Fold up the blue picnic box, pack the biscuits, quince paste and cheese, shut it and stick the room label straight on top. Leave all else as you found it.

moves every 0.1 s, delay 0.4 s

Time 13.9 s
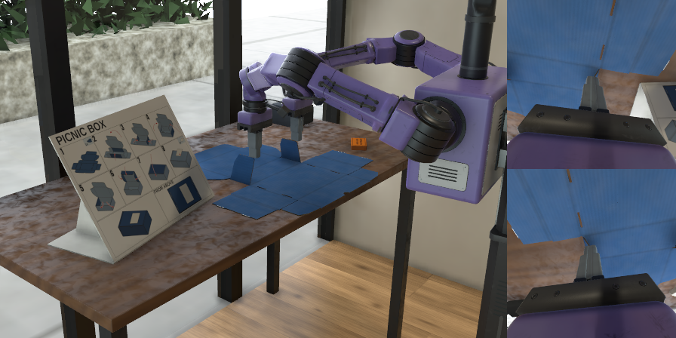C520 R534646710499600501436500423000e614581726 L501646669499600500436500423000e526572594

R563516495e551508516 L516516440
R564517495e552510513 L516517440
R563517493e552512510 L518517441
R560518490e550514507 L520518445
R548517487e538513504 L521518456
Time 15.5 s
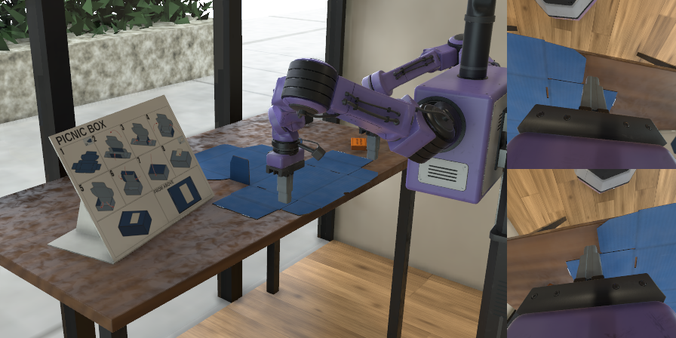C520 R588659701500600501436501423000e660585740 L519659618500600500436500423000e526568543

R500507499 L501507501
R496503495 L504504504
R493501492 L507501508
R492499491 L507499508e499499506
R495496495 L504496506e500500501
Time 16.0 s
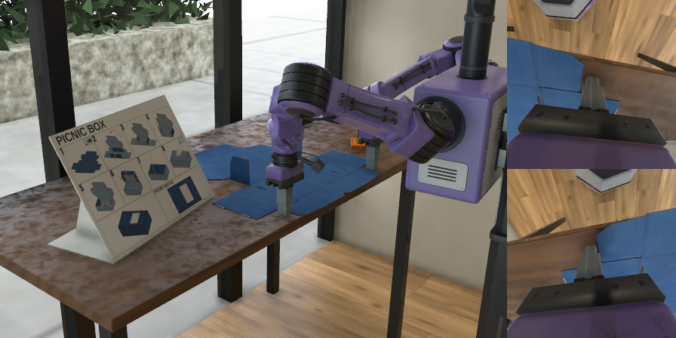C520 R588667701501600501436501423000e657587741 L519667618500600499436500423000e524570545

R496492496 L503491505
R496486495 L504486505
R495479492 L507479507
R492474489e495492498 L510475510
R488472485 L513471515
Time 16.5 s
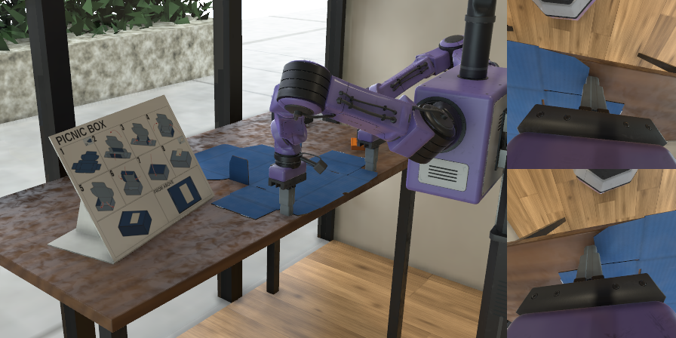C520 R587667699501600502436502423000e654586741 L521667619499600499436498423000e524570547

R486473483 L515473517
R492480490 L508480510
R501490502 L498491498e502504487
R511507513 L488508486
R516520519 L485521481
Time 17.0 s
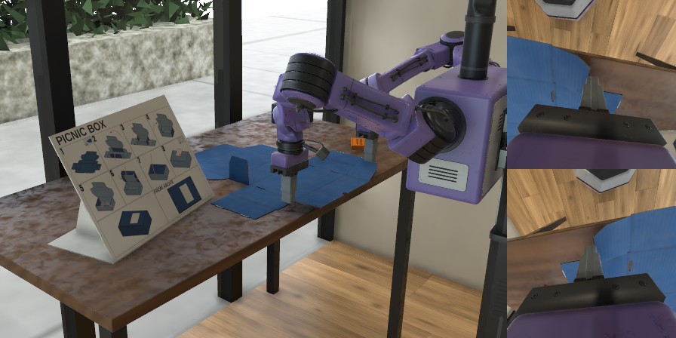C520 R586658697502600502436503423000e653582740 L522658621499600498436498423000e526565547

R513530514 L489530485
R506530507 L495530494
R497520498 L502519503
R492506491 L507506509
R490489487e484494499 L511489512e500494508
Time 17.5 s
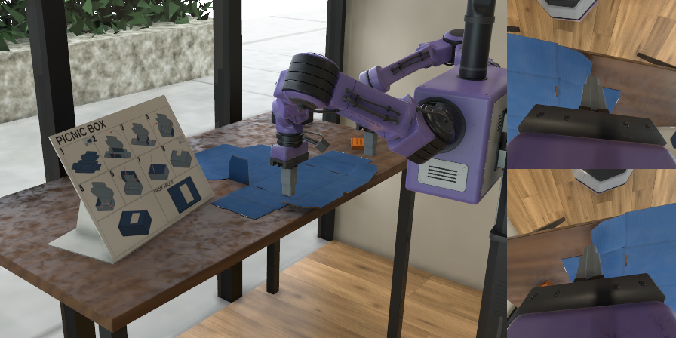C520 R587656698500600501436501423000e657582740 L521656620500600499436500423000e526566544

R488478484 L513478514
R483472478 L519471521
R477473471499498500500 L524473528501501499500
R472482466498491500500 L528482534501508499500
R469496464499483500500e453493489 L529496536501516499500e497494535
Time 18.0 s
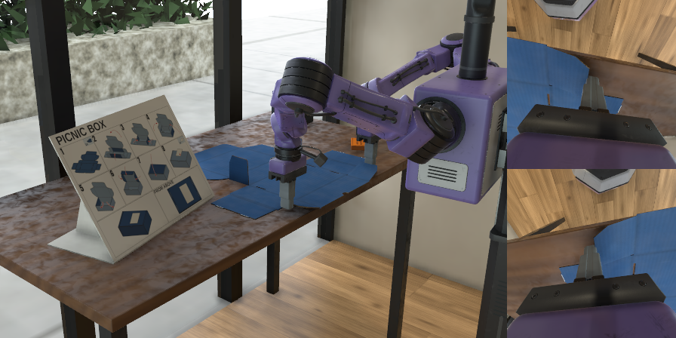C520 R586662698501600501436501423000e654584740 L521663620500600499436499423000e525568547

R471510467499478500500e454505490 L527509534501521499500e493504537
R476522470499477501500 L525522529501523500500e491512537
R482529477499476501500 L520529522501524500500e490517532
R488531485499476501500 L513531515501524500500
R493526492500476500500 L507525508501524499500
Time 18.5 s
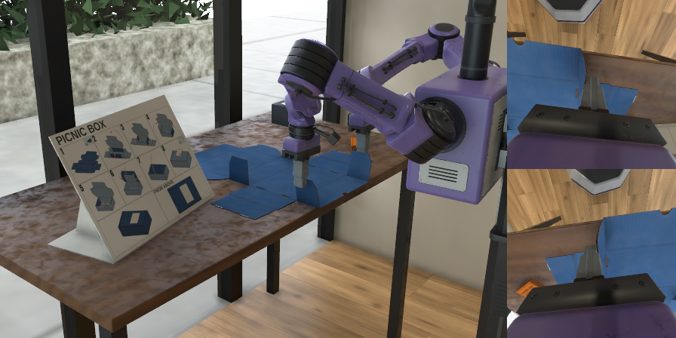C520 R577653687501600501443501418000e640577737 L531653631500600499430499428000e526561557

R497519496500476500500 L503519503500524500500
R499511499500476500500 L501511500500524500500
R501503500499476500500e503510503 L500504499500524500500e495511497
R501492500499476500500 L500491499500524499500e497506491
R501479499499476499500 L500478499500524499500e500500488
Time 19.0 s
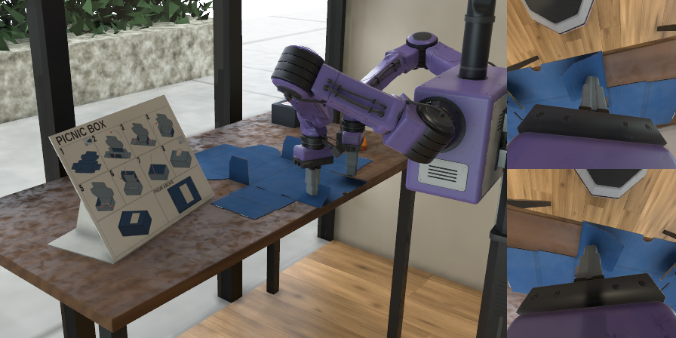C520 R569664677501600501475501403000e626584734 L539663641500600500410500457000e522567570

R501462501500476500500 L499462499500524500500e504491484
R500453502500476500500 L499453498500524500500e505488481
R489454505500476500500 L499452497500524500500e506488482
R474463507500476500540 L498458497500524500540e505491484
R458481507500476499500 L496472493500524500540e502498483
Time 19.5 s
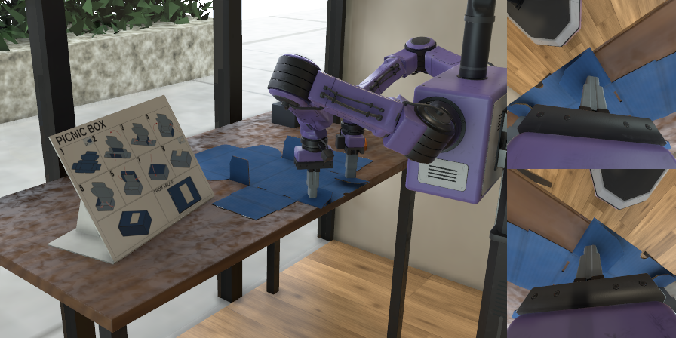C520 R569663677500600500511500401000e626586734 L539663641500600500400500492000e521570568

R448498504500476499540 L494484488500524500540
R442514501500476500540 L493495485499523500540
R440523497501477501540e456527477 L493502484499523500540
R443530493501478501525 L495507489499522500517
R450531490500480501500 L497509494500520500500
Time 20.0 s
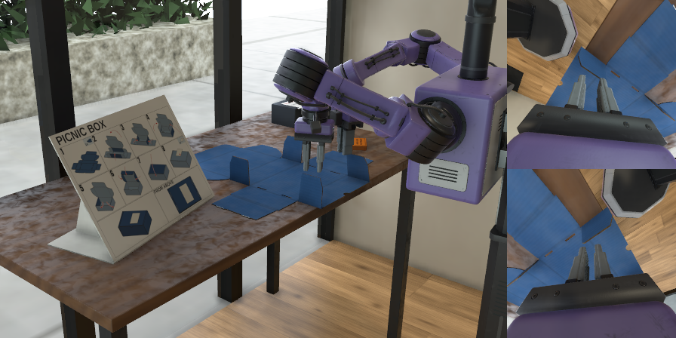C520 R562646679500600500546500411030e625581733 L538644640500600500404500528039e523566560

R467523491500486501500 L498507498500514500500
R484512495
hold
R500500500 L501500500
hold
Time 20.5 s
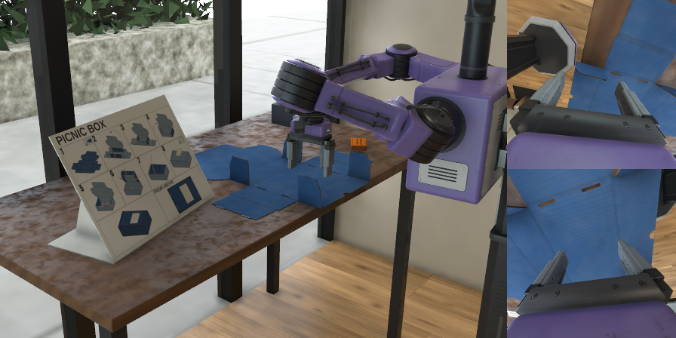C520 R538655677501600500573499432094e607591722 L536645634500600500419500559094e522570554

R500502500 L500503500
R501512499 L501517499
R503522499 L503531498e494515505
R503525499 L503540498e492520505
R502522499 L501537499e493519505
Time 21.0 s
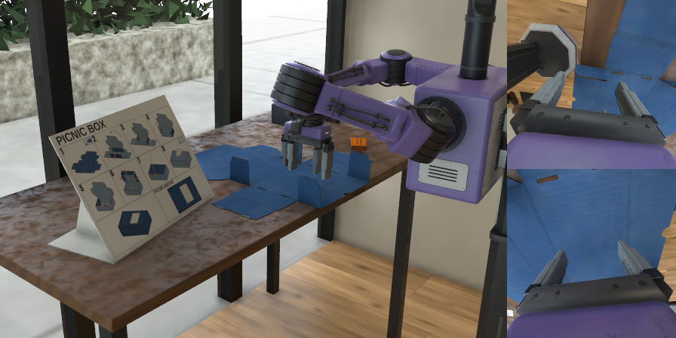C520 R534658676500600500577500436094e604593720 L536646634500600500423500564094e521571554

R500517499 L500526500
R500515500 L500514500
R501511500 L500505500
hold
hold
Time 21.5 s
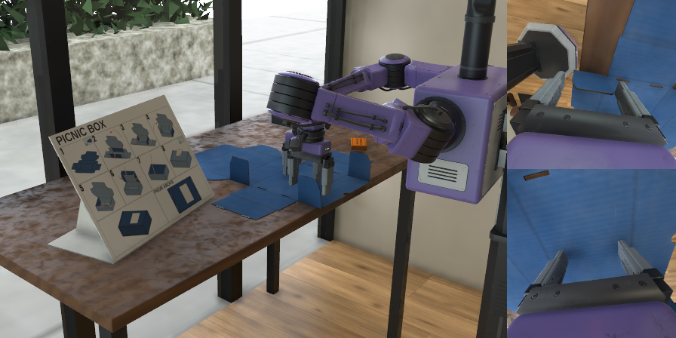C520 R534665676500600501577500436094e604597720 L536658634500600499423501564094e519577556

L499501501500500500460
L500501501500500500460
L499500500500500500460
L499500500500500500490
L499500500500500499490
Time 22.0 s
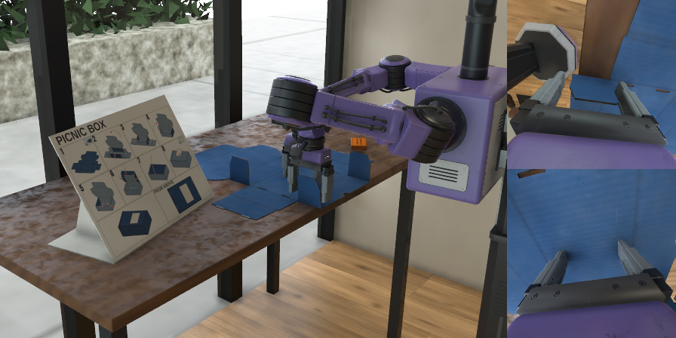C520 R534667676500600500577500436094e604598720 L536661633500600500423500564094e519578556

L498499501495500494490
L497497502490500488500
L496496503486500484500
L495495505485500483500
L494496505485500482500e498505529
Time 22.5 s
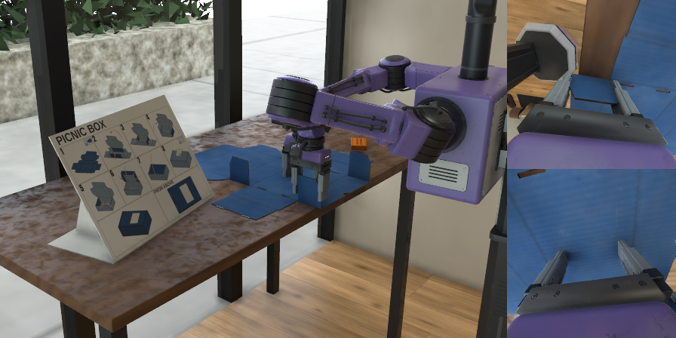C520 R534667676500600500577500436094e604598720 L536661633501600499423501564070e519578557

L493494506486500483515e499506530
R500511501 L488490510492500490500e500503521
L482483516500500499500
L477478520507500508500
L474476521512500514500
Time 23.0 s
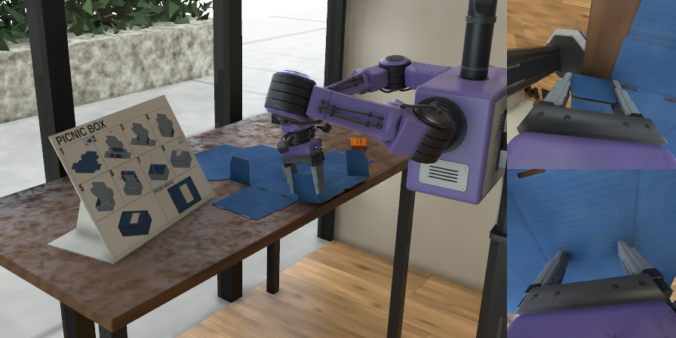C520 R534667675500600500577500437094e604598720 L535659634522596481426529561070e518578566

L472478522514500517500
L471482523515500518500
L471487524515500517500e501496490
L471493524513500515500e500500494
L472500522509500510500e498505502
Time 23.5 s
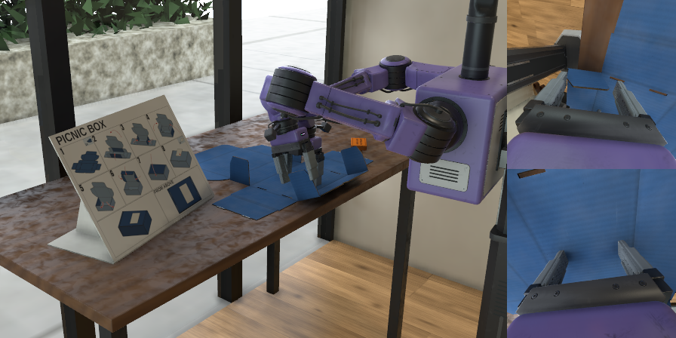C520 R534667675500600500577500437094e604598720 L529651640524595480427531561087e519576571

Re500508500 L474505521e498507510
L477509518502500503500
L481511516
L485511512
L489510508
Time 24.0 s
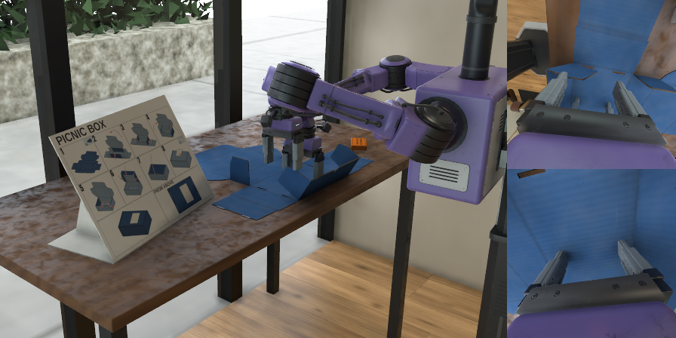C520 R534667675500600500577500437094e604598720 L518645649502600498423503564085e519574568

L493507505
hold
hold
hold
R500488501499501498500
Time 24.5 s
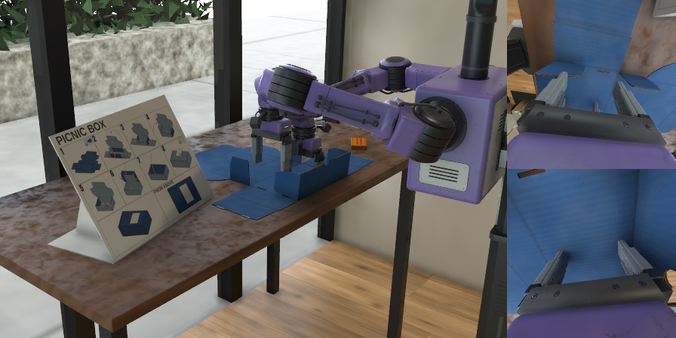C520 R534667675500600500577500437094e604599720 L511648655500600499423501564085e519576573

R500466500498501496500e501481500
R500442499495500494500e501471499
R503433496494500493500e499468496
R512441489495500494500e501469497
R521459482e506474501
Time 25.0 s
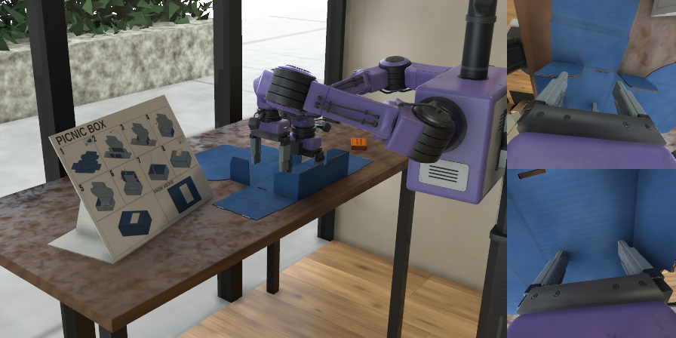C520 R535665675501600500577499436094e604598720 L510649655500600500423501564084e519577574

R527486477e508487505 L499503500
R527510478e506501506
R518534486e502515505
R507548495e497526502
R497551503e497529501
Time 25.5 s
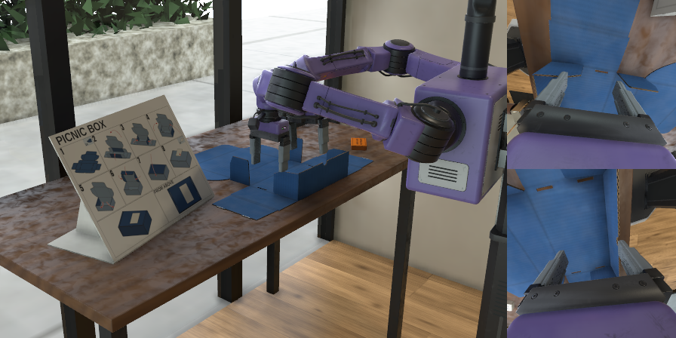C520 R539642671508599494577489437094e605586720 L510649655500600500423501564085e519577574

R493546506e496528499
R493534506
R494522505
R496514503
R498511502 L500500500
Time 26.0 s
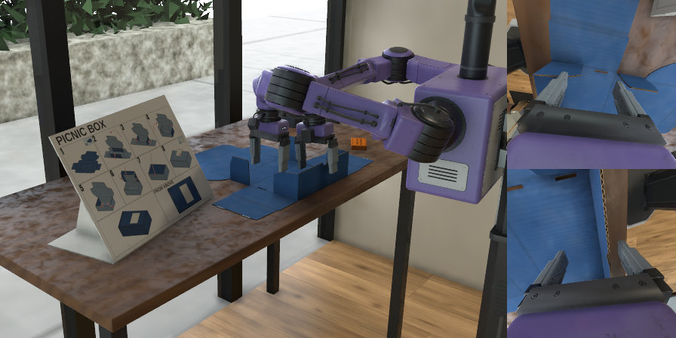C520 R544658668509599493576489437094e606592721 L510649655500600500423500564084e519577574

R499508500 L499491501
L495481504
L481476515
L467479526500500500509
L457491536e505510541
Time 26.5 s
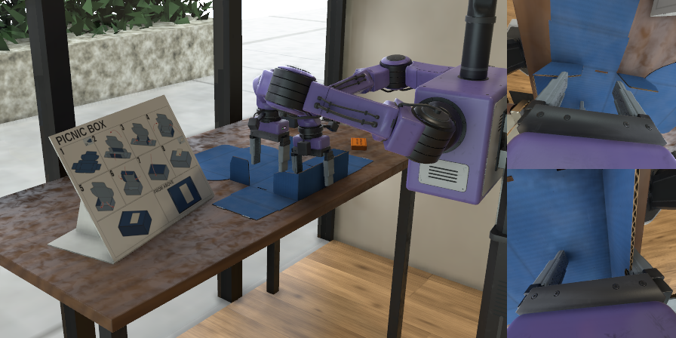C520 R542665669508599494577490436094e605598721 L510649655500600500423500564084e519577574

L455505538e506519547
L462522532e505527542
L471531523
L483527513
L491516506
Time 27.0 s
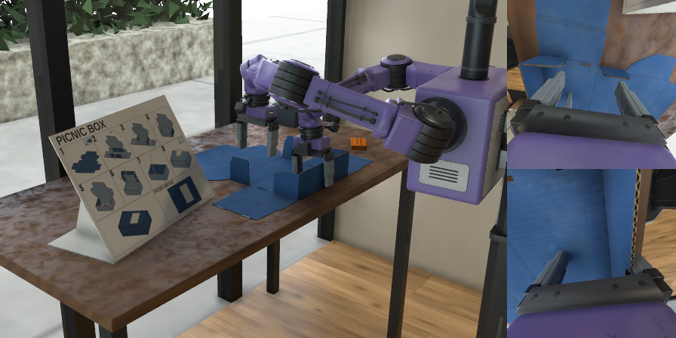C520 R542666669507600495576491436093e605597721 L498641665500600500423500564094e521577586

L496506502
hold
hold
hold
hold
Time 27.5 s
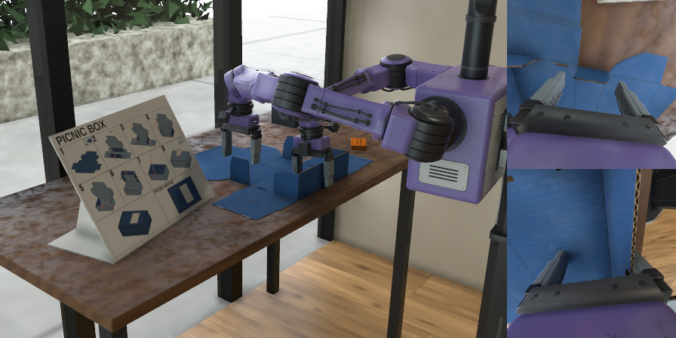C520 R542666669507600495576491436093e605597721 L491650671500600500423500564094e522585595

L497502501
L496503502
hold
L498502501
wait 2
R499507501 L498510501
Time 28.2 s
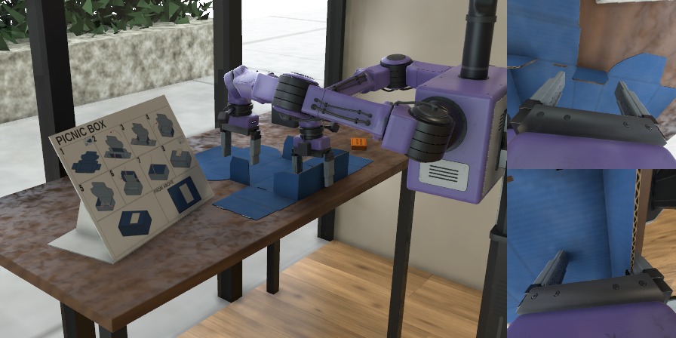C520 R542666669507600495576491436093e605597721 L490650672500600500423500564094e523585595

R499508501 L498519501
R499509501 L498529501
R499510500 L498531501
L498526501
L498517501
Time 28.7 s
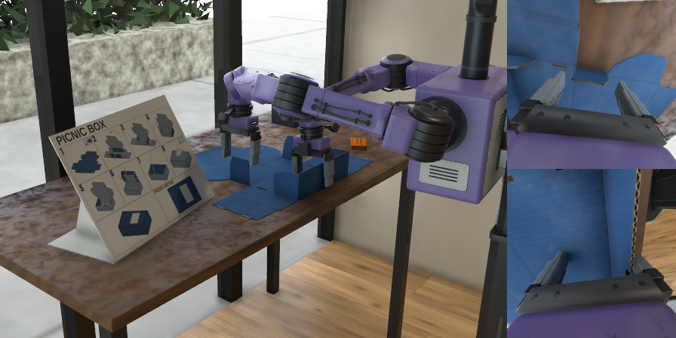C520 R542666669507600495576491436093e605597721 L490651672500600500423500564094e522585595

hold
hold
hold
L498502501500500499460
L498502501500500499460
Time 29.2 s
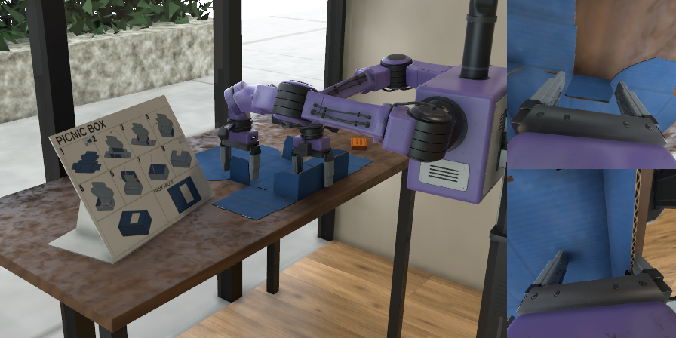C520 R542666669506600495576492436093e605597721 L490661672500600500423500564094e522590596

L498502501500500500460
L498502501500500500460
L498502500500500500490
L498500500504500505490e494497485
L499499499509500511490
L501497498513500516500
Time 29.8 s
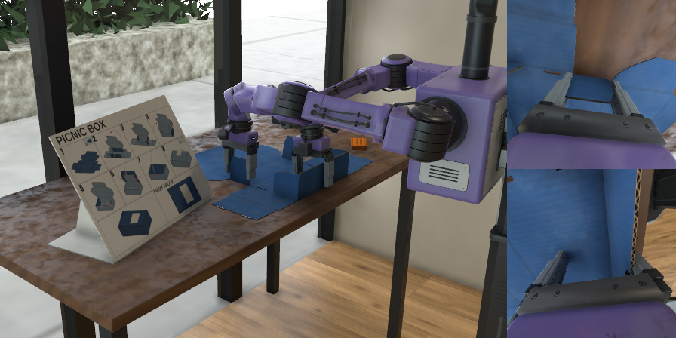C520 R542666669506600496576492436093e605597721 L490661672499600501423499564070e522590596

L502497496515500517500
L502497496515500517500
L504496495514500515515
L510491491508500509500
L516485486500500500500e500488481
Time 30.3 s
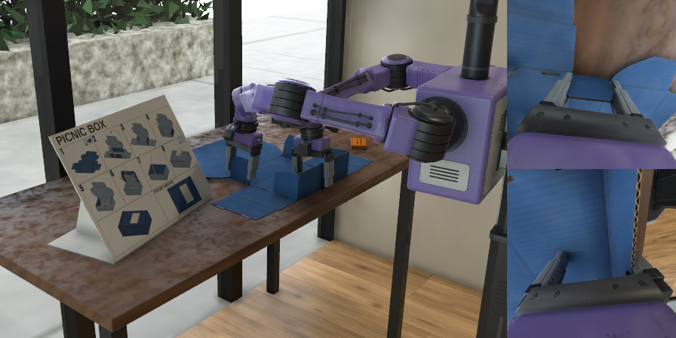C520 R542666669506600496576493436094e605597721 L491660671487599510424484563070e520587588

L520479482493500492500
L522478480488500486500
L524481479485500482500
L525485479484500481500
L524489481485500482500
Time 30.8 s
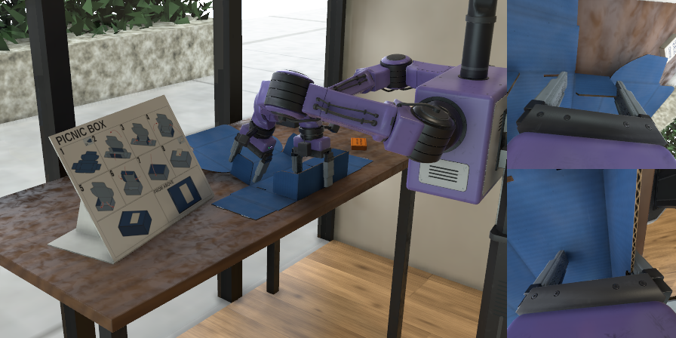C520 R542666669506600495576493436093e605597721 L494656668469592526430460559086e518579575

L522494482486500484490
L519501484490500488500
L516507485494500493480e499501495
L514511488e498503491
L511513489499500498491
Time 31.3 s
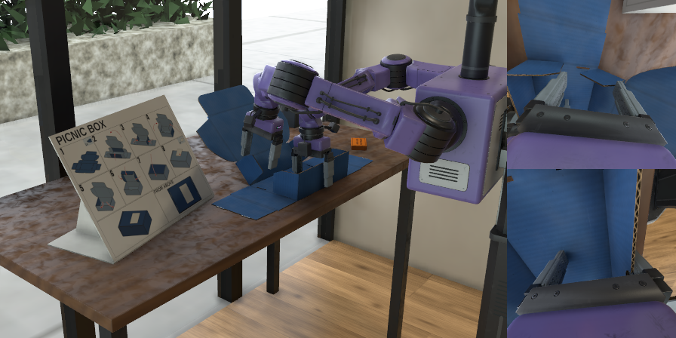C520 R542666669506600495576493436093e605597721 L504646660490599508424487563086e520574574

L508513492
L505512494
hold
hold
hold
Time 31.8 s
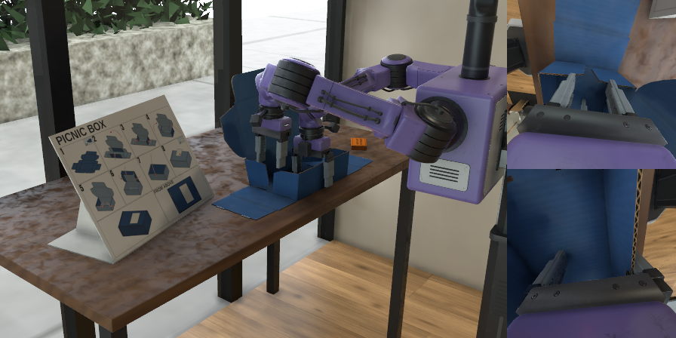C520 R542666669506600496576493436094e605597721 L512647654499600501423499564057e520573572

L498508500
R500507500 L498509500
R501494499e500501501
R502476498
R503456497 L498509500
R504443498499501498500e506467502
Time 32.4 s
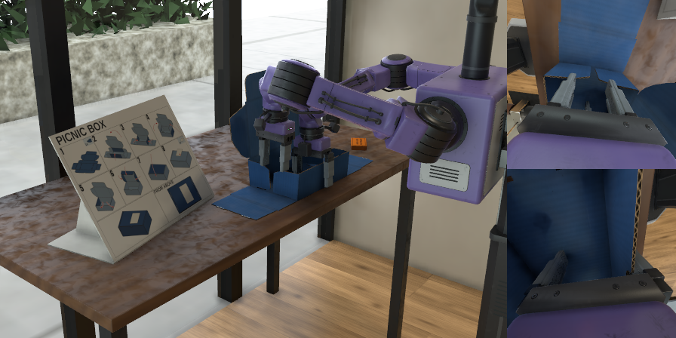C520 R542666669506600496576493436094e605597721 L514648652499600501423498564056e520573571

R507450505500507499500e510470505
R510463514500514499500e516476510
R514479526501519499500e523482516
R517490532501522499500e528487519
R519496536502523499500e531491520
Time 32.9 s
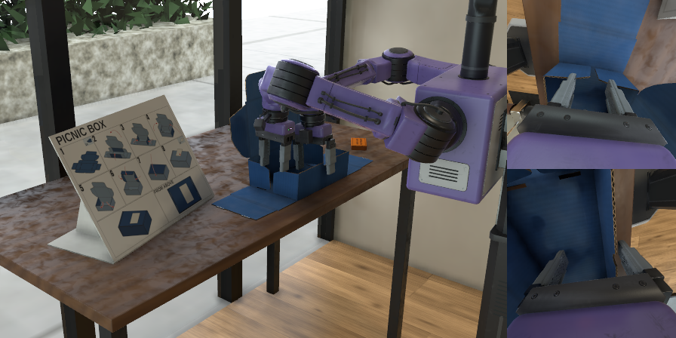C520 R543654668508599494576490436094e606591721 L514649652499600501423499564056e520573571

R519499536502523500500e532493519
R519500536502523500500e533495518
R519501536502523500483e533496516
R519502537502523499500
R518502537502523499466
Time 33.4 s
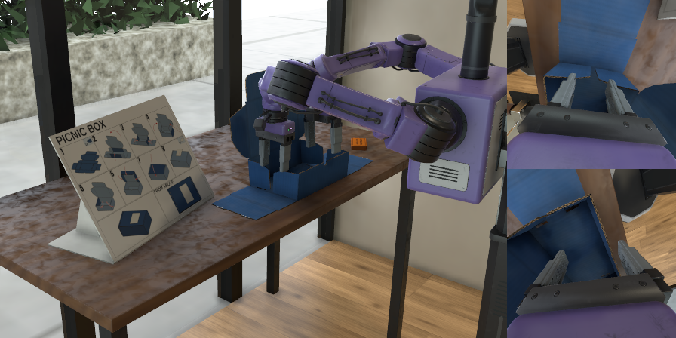C520 R550643678506600493557491418094e616583728 L514649652499600501423499564056e520573571

R518504537502523499500
R518505537502523500482e533503511
R519507536502523500500
R519508536502522500482
R518510536502523499500
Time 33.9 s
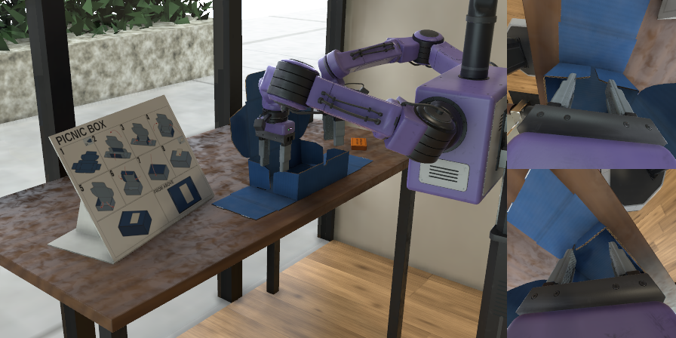C520 R559643694504600495525494403058e630581735 L514649652499600501423499564056e520573571

R518511535502523499485
R518513535502523500500
R519514534502523500495e529510504
R519515534502523500500
R519516534502523499500
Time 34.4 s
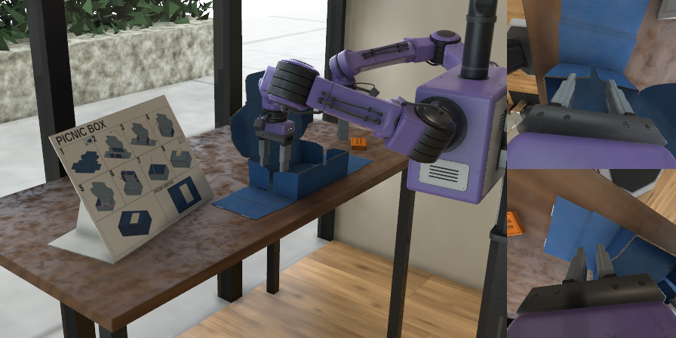C520 R567646709501600496491496401022e645582739 L514649652499600501423499564056e520573571

R519515534502522500500
R518516532502522500500
R514517525501518500500
R509518517501513500500
R503513509
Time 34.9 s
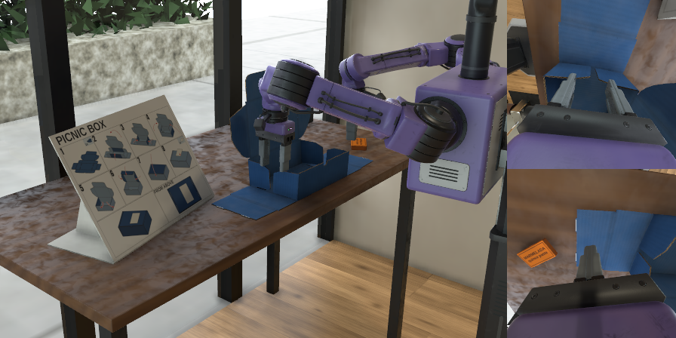C520 R577652726500600499454499411000e659586741 L514649652499600501423499564056e520573571

hold
hold
hold
hold
hold
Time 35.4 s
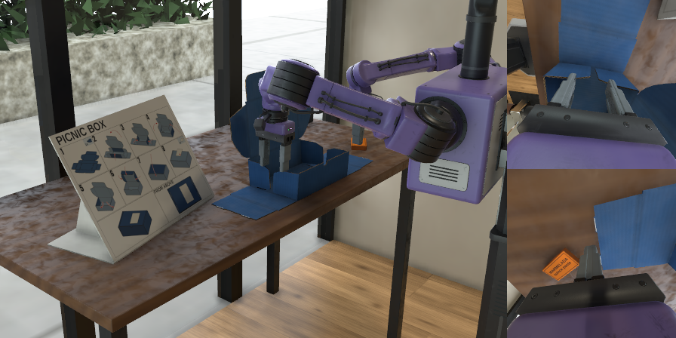C520 R582658734500600500436500423000e664589741 L514649652499600501423499564056e520573571

R498501501
R497502502
hold
hold
R498501501
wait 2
R497512501
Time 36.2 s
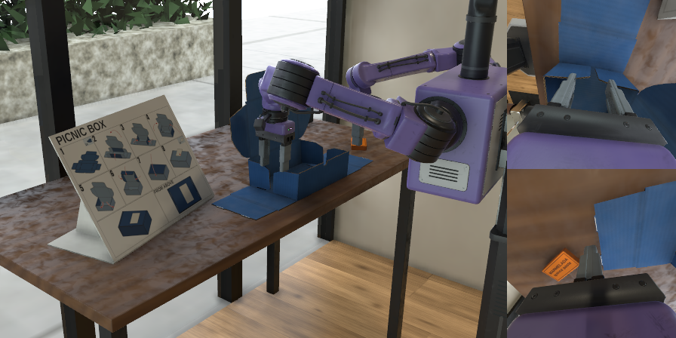C520 R582659734500600501436500423000e664589741 L514649652499600501423499564056e520573571

R497523501
R497526501e494508501
R498520501e497508501
R498513501
R498509500
R495505497
R493502494
